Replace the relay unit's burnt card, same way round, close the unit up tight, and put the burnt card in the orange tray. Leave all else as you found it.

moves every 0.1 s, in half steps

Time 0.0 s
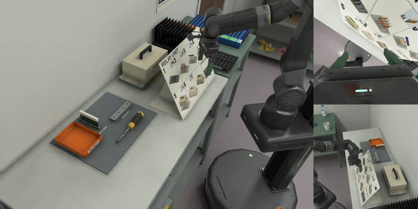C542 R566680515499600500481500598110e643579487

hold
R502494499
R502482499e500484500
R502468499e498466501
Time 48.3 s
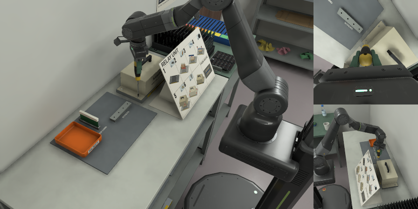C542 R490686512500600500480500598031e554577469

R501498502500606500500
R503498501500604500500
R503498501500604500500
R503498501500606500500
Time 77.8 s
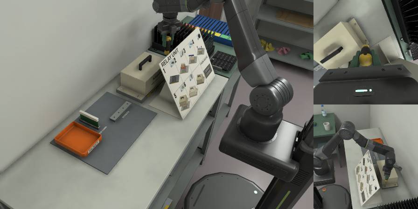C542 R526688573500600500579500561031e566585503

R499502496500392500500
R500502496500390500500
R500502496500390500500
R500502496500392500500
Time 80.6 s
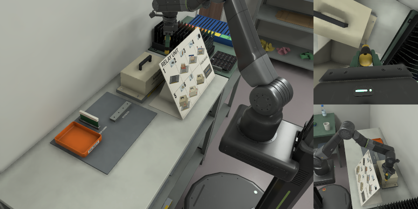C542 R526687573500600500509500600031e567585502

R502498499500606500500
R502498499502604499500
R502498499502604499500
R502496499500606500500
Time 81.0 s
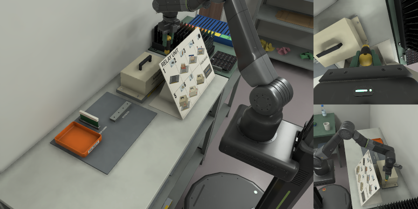C542 R526687573500600500582500557031e567585502

R502496499500606500500
R504498499500606500500
R503498497500606500500
R503498497500604500500
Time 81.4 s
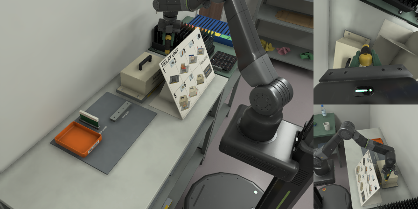C542 R526687573500600499598500481031e567585502

R504498499502604499500
R504498499502606499500
R503498497500606500500
R502498495500598500500
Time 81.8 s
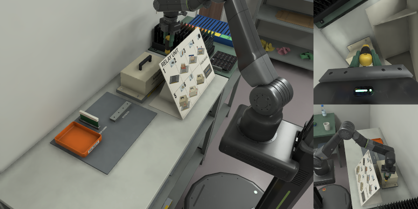C542 R527687573500600499557500418031e567585502

R502500495500562500500
R501504497
R501504497
R501504497500500500500
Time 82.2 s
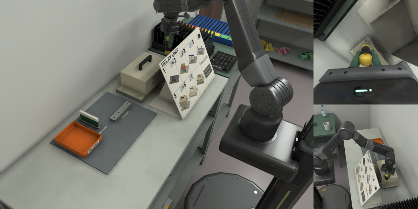C542 R527688573500600500541500409031e567585502

R501502497
hold
hold
R499502498500456500500
R499502498500412500500
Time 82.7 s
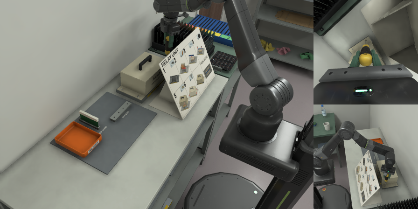C542 R527688573500600500559500420031e567585503

R499502498500394500500
R499502498501392502500
R499502498500392500500
R497502499500392500500
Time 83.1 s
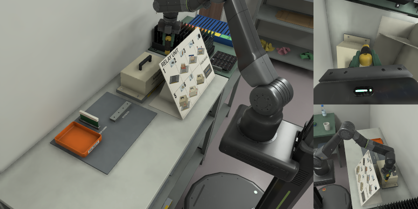C542 R526688573500600500599500485031e567585503

R499502496500390500500
R499502496500390500500
R499502496500392500500
R499502496498392501500
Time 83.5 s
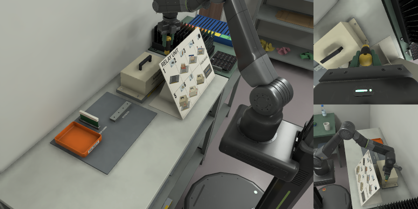C542 R526688573500600500579500561031e566585502

R500502496498392501500
R500502496501390502500
R500502494501390502500
R500502494500392500500
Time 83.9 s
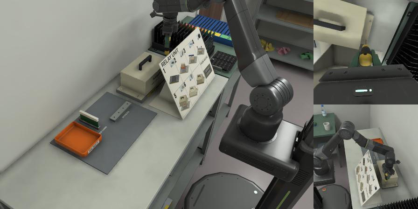C542 R526688573500600500512500599031e567585502

R500502496500392500500
R500502496498392501500
R502502495498392501500
R502502495500390500500
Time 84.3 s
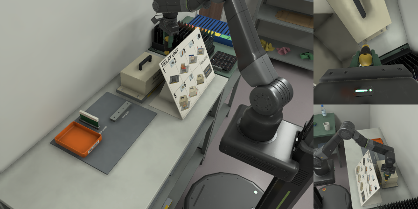C542 R526688572500600500437500578031e567585502

R502502495501390502500
R502502495500392500500
R503502497500392500500
R503502497498392501500
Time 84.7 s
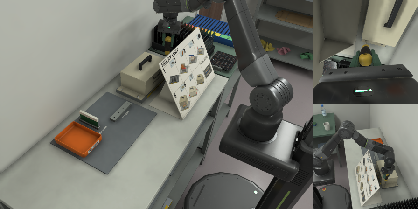C542 R526687572500600500400500510031e567584502

R504502499498392501500
R503500497500400500500
R501496497500442500500
R501490497500494500500
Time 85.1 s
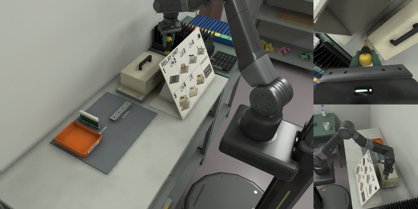C542 R527687572500600500410500457031e567584502

R501490497500548500500
R499494496500586500500
R499496496500602500500
R497498499502606499500
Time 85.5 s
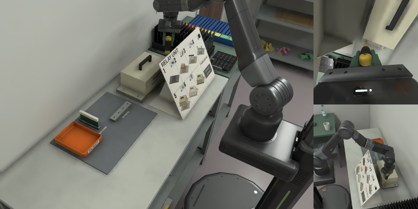C542 R526686572500600500402500518031e567584502

R499498498502606499500
R499498498500604500500
R499496498500604500500
R497498499500606500500
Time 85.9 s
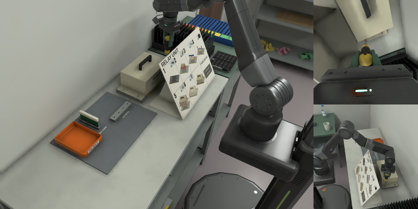C542 R526686572500600500435500576031e567584502

R497498499500606500500
R500498500500606500500
R502498499499604498500
R502498499499604498500
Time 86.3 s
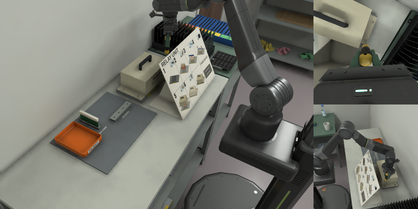C542 R526686573500600500518500598031e567584502

R502498499502606499500
R502498499502606499500
R502498499500606500500
R502498499500606500500
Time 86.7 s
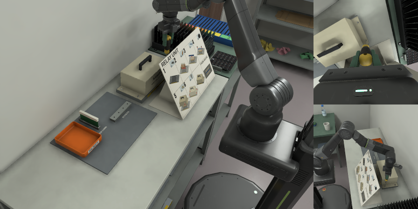C542 R526686573500600500583500556031e567585502

R504498499500604500500
R504498499500604500500
R504498499500606500500
R504498499502606499500
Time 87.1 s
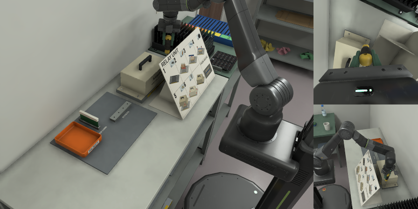C542 R526687573500600500598500482031e567585502

R503498497502606499500
R503498497500604500500
R503498497500604500500
R503498497500598500500
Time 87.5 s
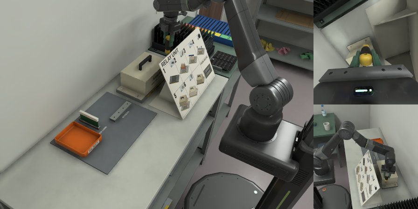C542 R527687573500600500557500418031e567585502

R502500495500562500500
R500502496500524500500
R501504497
R501506497
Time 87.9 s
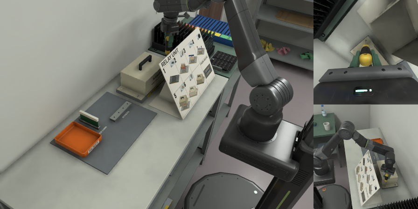C542 R527687573500600500541500409031e567585502

hold
hold
R499502498500456500500
R499502498500410500500
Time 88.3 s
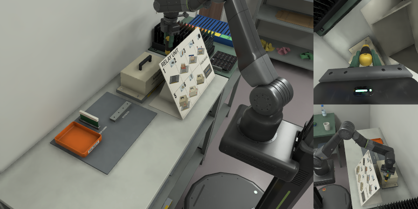C542 R527687573500600500559500419031e567585502

R497502499500392500500
R497502499500392500500
R499502498500392500500
R499502498498392501500
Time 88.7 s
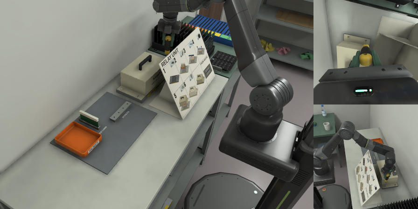C542 R526687573500600500599500486031e567585502

R499502498498392501500
R499502496500390500500
R498502494501390502500
R499502496500392500500
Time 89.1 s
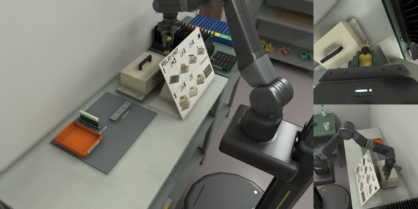C542 R526687573500600500579500561031e567585502

R499502496500392500500
R500502496500390500500
R500502494500390500500
R500502496500392500500
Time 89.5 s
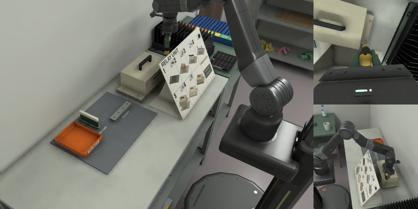C542 R526687573500600500521500598031e566585502

R500502496498392501500
R502502495498390501500
R502502495500390500500
R502502495501392502500
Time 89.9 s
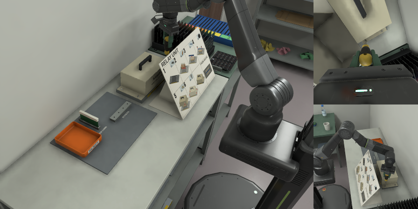C542 R526687572500600500445500584031e567585502

R502502495500392500500
R503502497500392500500
R503502497500390500500
R503502497498390501500
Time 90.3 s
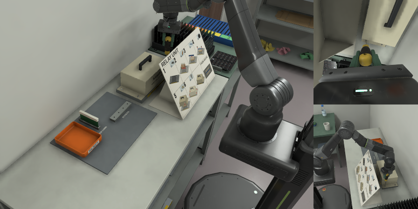C542 R526687572500600500400500509031e567584502

R503502497500392500500
R503500497500400500500
R501496497500442500500
R501490497498496501500
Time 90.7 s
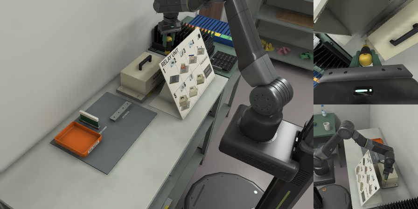C542 R527687572500600500410500457031e567584501

R499490498500550500500
R499494498500586500500
R499496496500600500500
R499498498500604500500
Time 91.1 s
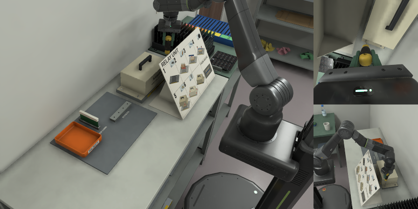C542 R526686572500600500402500518031e567584501

R499498498502606499500
R497498499502606499500
R497498499500604500500
R499498498500604500500
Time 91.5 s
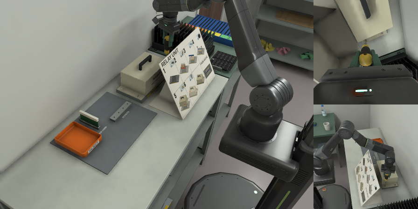C542 R526686572500600500443500582031e567584501

R500498500500606500500
R500498500500606500500
R502498499499606498500
R502498499499606498500
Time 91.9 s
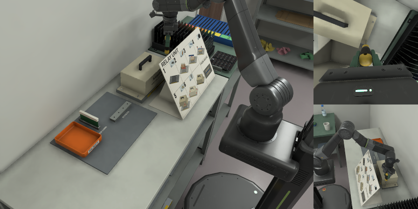C542 R526686573500600500519500598031e567584502

R502498499500604500500
R502498499502604499500
R502498499502606499500
R502498499500606500500
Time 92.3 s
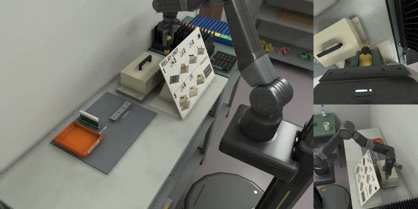C542 R526686573500600500583500556031e567585502

R504498499500606500500
R504498499500604500500
R503498497500604500500
R503496497500606500500
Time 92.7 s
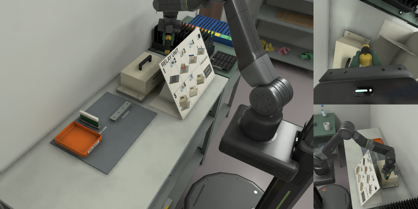C542 R526686573500600499598500482031e567585502

R503496497502606499500
R503498497502606499500
R503498497500606500500
R503498497500598500500
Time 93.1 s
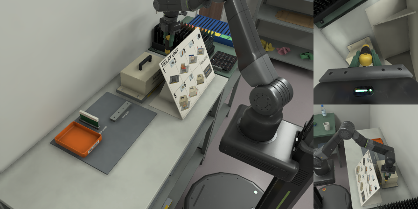C542 R527686573500600500564500423031e567584502

R501500497500560500500
R501504497500522500500
R501506497
R501504497
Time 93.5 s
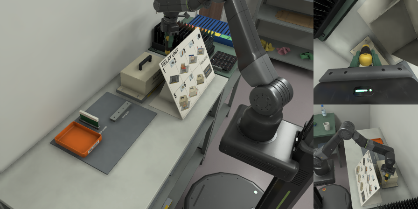C542 R527687573500600500541500409031e567585502

R500502496
R500502496500500500500
hold
R501502497
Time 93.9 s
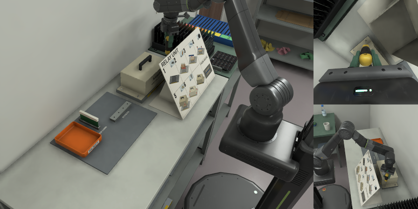C542 R527687573500600500541500409031e567584502

R501502497500492500500
R499502498500456500500
R499502498500416500500
R499502498498396501500
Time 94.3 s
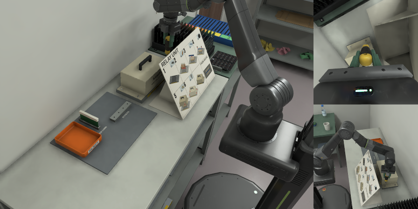C542 R527687573500600500574500433031e567585502

R499502498498392501500
R499502498498392501500
R499502496500392500500
R499502496500390500500
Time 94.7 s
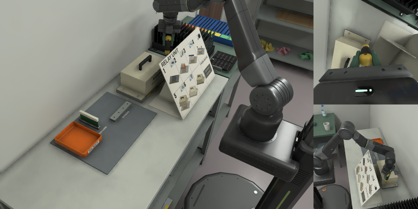C542 R526687573500600500600500506031e567585502

R499502496500390500500
R499502496498392501500
R499502496498392501500
R499502496500392500500
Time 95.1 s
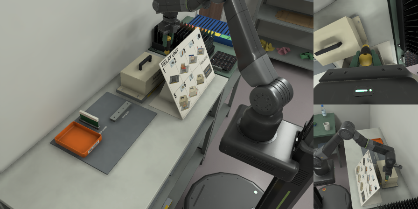C542 R526687573500600500566500575031e567585502

R500502494500390500500
R500502494500390500500
R500502496498392501500
R502502495498392501500
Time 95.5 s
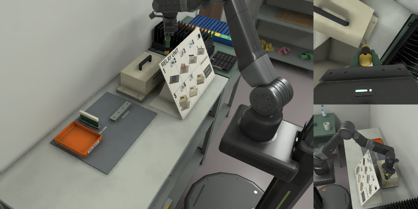C542 R526687573500600500492500600031e566585502

R502502495501392502500
R502502493501392502500
R500502496500390500500
R500502496500390500500
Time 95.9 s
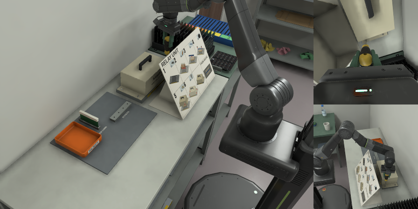C542 R526687572500600500430500571031e567584502

R503502497498392501500
R503502497498392501500
R503502497500392500500
R503502497500390500500
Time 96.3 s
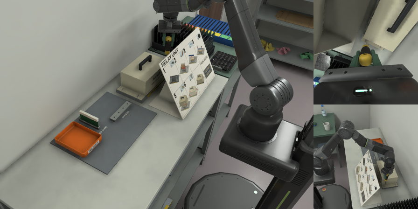C542 R527687572500600500401500490031e567584502

R503500497500400500500
R501496497498444501500
R501490497500496500500
R500490496500548500500
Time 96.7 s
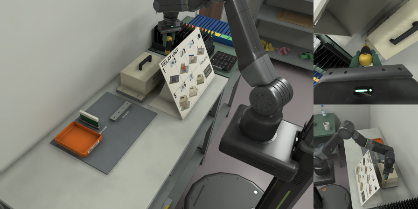C542 R527686572500600500407500464031e567584501

R499492496500586500500
R497496499500602500500
R497498499500604500500
R499498498502604499500
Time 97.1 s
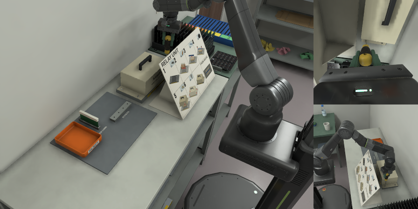C542 R526686572500600500407500537031e567584501

R499498498502606499500
R499498498500606500500
R499498498500604500500
R500498500500604500500
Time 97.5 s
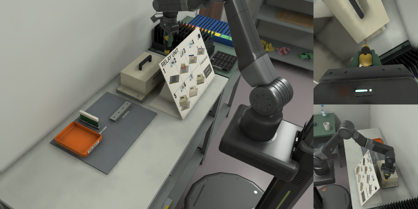C542 R526686572500600500460500592031e567584501

R500498500500606500500
R500498500500606500500
R502498499499606498500
R502498499499604498500
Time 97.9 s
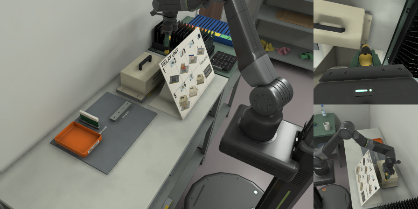C542 R526686573500600500528500596031e567584502

R502498499500604500500
R502498499502606499500
R504498499502606499500
R502498499500606500500
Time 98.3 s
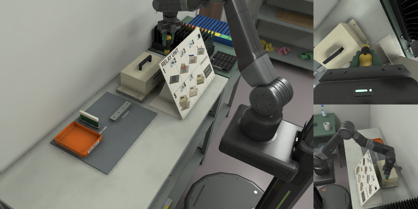C542 R526686573500600500592500539031e567585502

R504498499500606500500
R504498499500604500500
R503498497502604499500
R503498497502606499500
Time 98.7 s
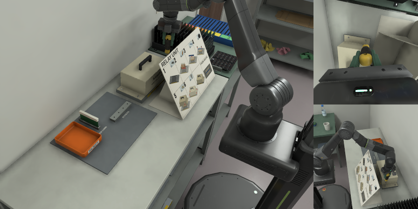C542 R527686573500600500593500463031e567585502

R503498497500606500500
R503496497500606500500
R502498495500598500500
R502500495500562500500
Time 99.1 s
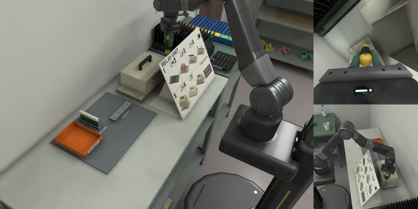C542 R527686573500600499545499411031e567584502

R501504497
R501504497
R501506497
R501502497500500500500
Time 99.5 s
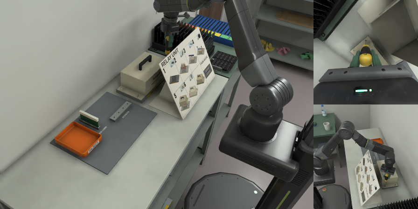C542 R527687573500600500541500409031e567584502

hold
hold
R499502498500456500500
R499502498500412500500
R499502498500392500500
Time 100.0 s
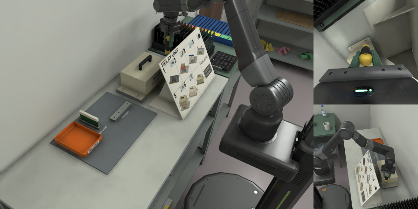C542 R527687573500600500559500420031e567585502

R499502498500390500500
R499502498498392501500
R497502499498392501500
R499502496500392500500
